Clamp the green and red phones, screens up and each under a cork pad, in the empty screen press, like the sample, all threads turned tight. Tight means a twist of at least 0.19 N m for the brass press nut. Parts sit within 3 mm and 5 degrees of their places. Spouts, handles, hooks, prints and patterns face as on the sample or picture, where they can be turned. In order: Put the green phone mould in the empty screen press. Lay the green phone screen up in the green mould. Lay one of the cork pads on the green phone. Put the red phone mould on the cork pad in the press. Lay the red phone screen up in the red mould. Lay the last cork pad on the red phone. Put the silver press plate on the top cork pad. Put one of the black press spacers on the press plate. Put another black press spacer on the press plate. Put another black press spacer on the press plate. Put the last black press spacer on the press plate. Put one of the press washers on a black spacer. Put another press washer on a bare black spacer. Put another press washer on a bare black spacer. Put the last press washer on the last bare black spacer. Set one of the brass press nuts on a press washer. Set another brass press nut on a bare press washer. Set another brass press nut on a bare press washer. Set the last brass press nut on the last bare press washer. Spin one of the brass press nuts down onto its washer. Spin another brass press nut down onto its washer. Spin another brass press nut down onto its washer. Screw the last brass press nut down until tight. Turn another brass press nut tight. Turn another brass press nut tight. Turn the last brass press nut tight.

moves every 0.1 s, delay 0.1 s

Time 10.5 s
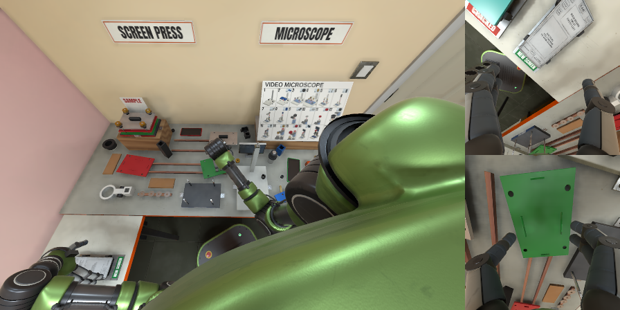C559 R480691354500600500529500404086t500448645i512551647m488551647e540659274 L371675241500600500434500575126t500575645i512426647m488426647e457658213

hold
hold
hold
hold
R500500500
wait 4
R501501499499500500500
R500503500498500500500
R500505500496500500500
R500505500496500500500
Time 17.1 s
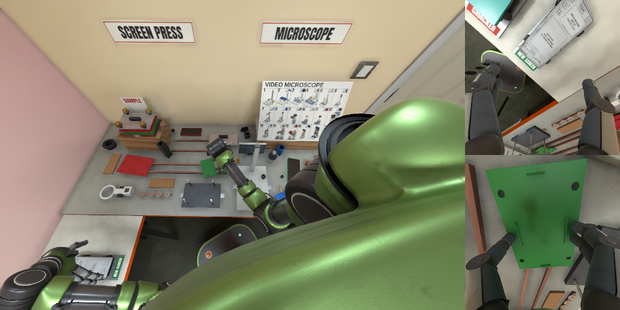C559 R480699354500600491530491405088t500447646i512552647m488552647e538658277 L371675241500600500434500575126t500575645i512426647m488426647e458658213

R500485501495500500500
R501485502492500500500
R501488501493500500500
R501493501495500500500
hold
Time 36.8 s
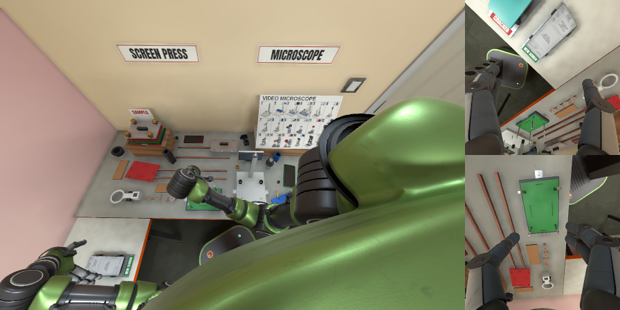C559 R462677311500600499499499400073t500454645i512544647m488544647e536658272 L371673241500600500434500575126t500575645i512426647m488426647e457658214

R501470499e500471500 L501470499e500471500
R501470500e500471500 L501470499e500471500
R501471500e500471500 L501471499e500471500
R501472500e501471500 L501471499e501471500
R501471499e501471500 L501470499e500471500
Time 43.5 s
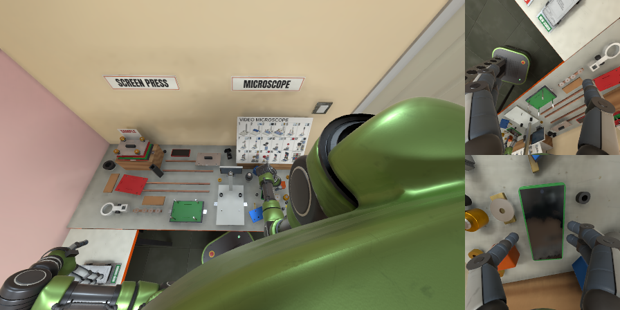C559 R562747335500600500402500520077t500452645i512547647m488547647e544658259 L370675241500600500434500575126t500575645i512426647m488426647e457658213

hold
R500501500
R499503500
R498505501
R498505501500500499500
R498505502
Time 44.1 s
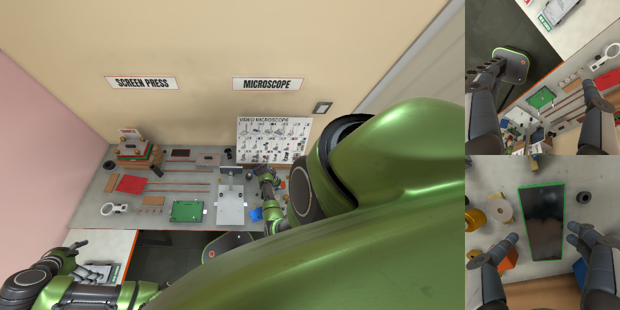C559 R562748335500600500402500520077t500452645i512547647m488547647e544658259 L370675241500600500434500575126t500575645i512426647m488426647e457658213

R498505502
R498506501
R499506500
R500506499
R501507499
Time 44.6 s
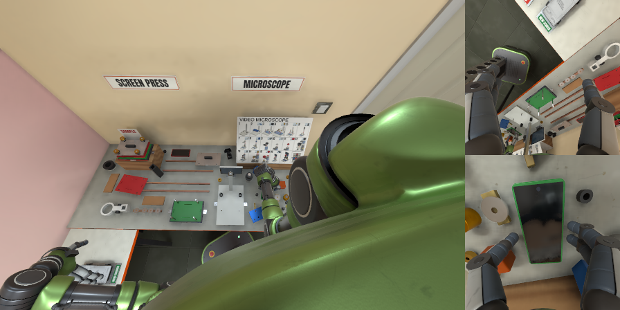C559 R561750336501600500402501520077t500452645i512547647m488547647e544658261 L370675241500600500434500575126t500575645i512426647m488426647e457658213

R501507499
R501506500
R500504500
hold
R500501499
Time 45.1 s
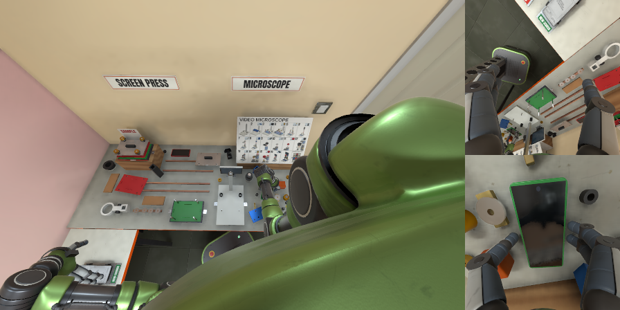C559 R561753336501600500402501520077t500452645i512547647m488547647e544659262 L370675241500600500434500575126t500575645i512426647m488426647e457658213

hold
hold
Rt500506500i500495500m500495500
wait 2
Rt500501500i500500499m500500499
Rt500505500i500497500m500496500
Rt500511499i500492499m500492499
Rt500515498i500489499m500489499
hold
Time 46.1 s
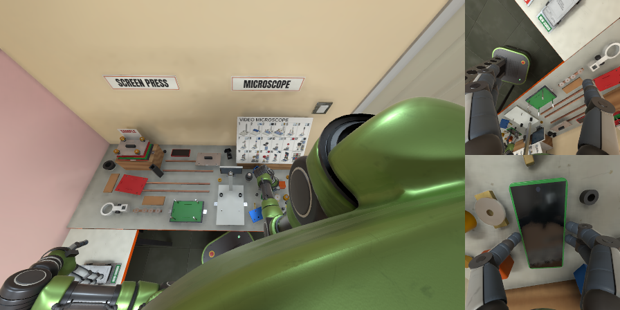C559 R561753336501600500402501520067t500459645i512543646m488543646e544659262 L370675241500600500434500575126t500575645i512426647m488426647e457658213

Rt500509500i500492500m500492500
Rt500505500i500494500m500494500
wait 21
R501499500
hold
R501498500
R500497499
R500495499
R500492499
R500490499t500506500i500495500m500495500
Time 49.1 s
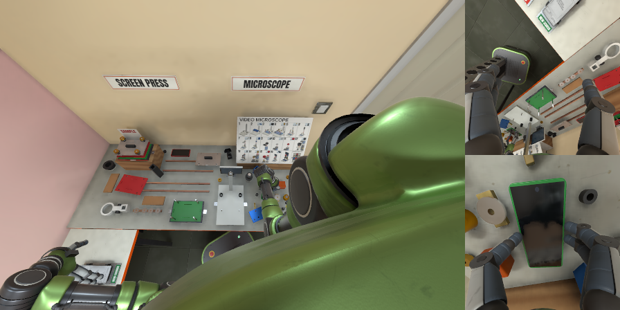C559 R561752336501600500402501520064t500460645i512541647m488541647e544659262 L370675241500600500434500575126t500575645i512426647m488426647e457658213

R501491499t500507500i500495500m500495500
Rt500507500i500494500m500494500
R501498499500499500500t500504500
Rt500504500i500495500m500495500
Rt500504500i500495500m500495500
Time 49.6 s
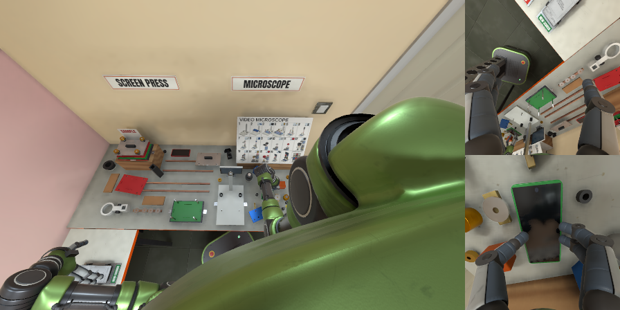C559 R561749336501600500402501520046t500469645i512533646m488533646e544658261 L370675241500600500434500575126t500575645i512426647m488426647e457658214

Ri500495500m500495500
Rt500504500i500495500m500495500
Rt500504500i500495500m500495500
Ri500495500m500495500
Rt500504500i500495500m500495500
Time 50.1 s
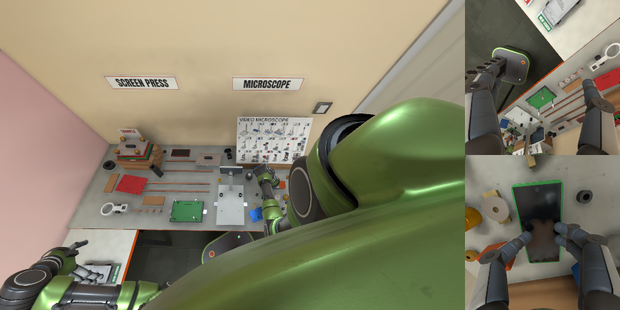C559 R561749336501600500402501519034t500475645i512526646m488526646e544658260 L370675241500600500434500575126t500575645i512426647m488426647e457658213

Rt500504500i500495500m500495500
Ri500495500m500496500
Rt500504500i500495500m500495500
Ri500495500m500496500
Rt500504500i500495500m500495500
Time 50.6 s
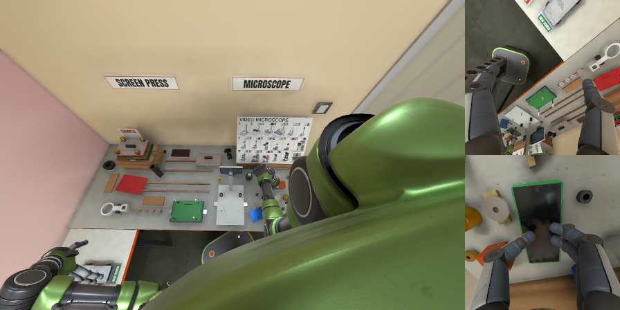C559 R561750336501600500402501519021t500481645i512518646m488519646e544658260 L370675241500600500434500575126t500575645i512426647m488426647e457658213

Rt500504500i500495500m500495500
Ri500495500m500495500
Rt500504500i500495500m500495500
Rt500504501i500495500m500495500
Ri500495500m500495500
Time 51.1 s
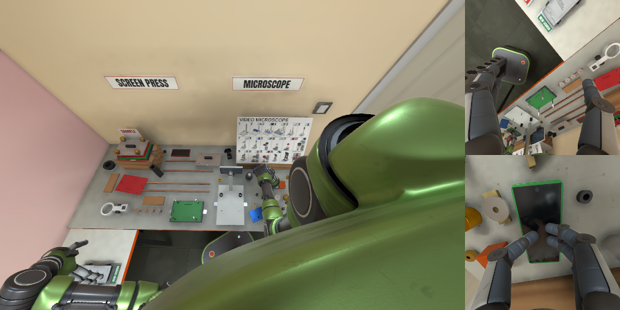C559 R561749336501600500402501519010t500485645i512512647m488513646e544658260 L370675241500600500434500575126t500575645i512426647m488426647e457658213

Rt500504500i500495500m500495500
Rt500505500i500495500m500495500
Rt500492500i500511500m500510500
Rt500482500i500520500m500520500
Rt500474500i500528500m500528500
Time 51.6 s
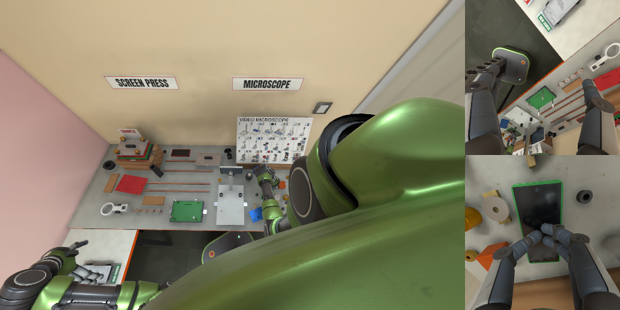C559 R561749336501600500402501519007t500487646i512511647m488511647e544658260 L370675241500600500434500575126t500575645i512426647m488426647e457658213

Rt500472500i500529500m500529500
Rt500477500i500524500m500524500
hold
hold
hold
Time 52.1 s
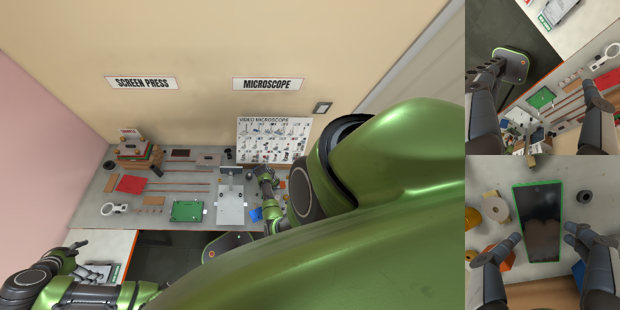C559 R561749336501600500402501519073t500454646i512544647m488544647e544658260 L370675241500600500434500575126t500575645i512426647m488426647e457658213

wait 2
R501500500
R502501500500501500500
R502502500500501501500
R503502500
R502503500500501501500
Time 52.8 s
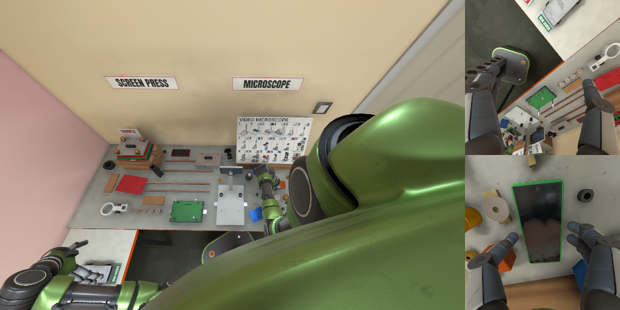C559 R562750336500600500402500520077t500452646i512547647m488547647e544658261 L370675241500600500434500575126t500575645i512426647m488426647e457658213

R502504500
R501506500
R501506500
R501505500
hold
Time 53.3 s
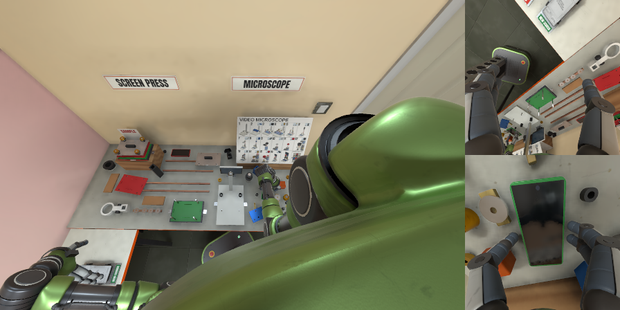C559 R562752336500600500402500520077t500452646i512547647m488547647e544659262 L370675241500600500434500575126t500575645i512426647m488426647e457658213

hold
hold
R500500499
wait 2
Rt500504500i500495500m500495500
hold
Rt500504500
Rt500504500i500495500m500495500
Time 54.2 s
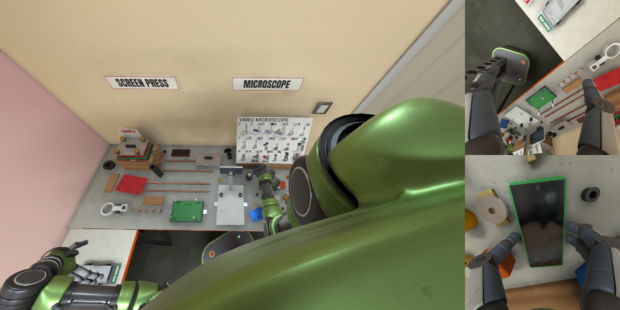C559 R562753336500600500402500521071t500455646i512543647m488543647e544659262 L370675241500600500434500575126t500575645i512426647m488426647e457658213

Rt500504500i500500499m500495500
Rt500500499m500500499
Rt500505500i500497500m500497500
Rt500506499i500495500
Rm500495500
Rt500506500i500495500m500494500
Ri500495500
hold
Ri500495500
Rt500506499
hold
hold
R501499500
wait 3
Rt500505500i500495500m500494500
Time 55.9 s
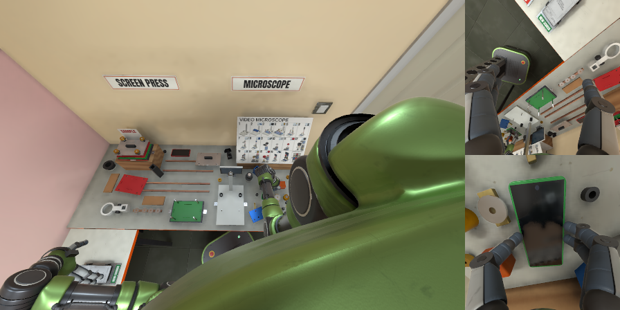C559 R562752336500600500402500520062t500460645i512540647m488540647e544659262 L370675241500600500434500575126t500575645i512426647m488426647e457658214

Rt500505500i500494499m500494499
Rt500505500
R500500499t500505500
R500500499t500506500i500495500m500494500
Rt500507499i500494500m500494500
Rt500507499i500494500m500493500
Rt500508499i500494500m500493500
Rt500509498i500493499m500493499
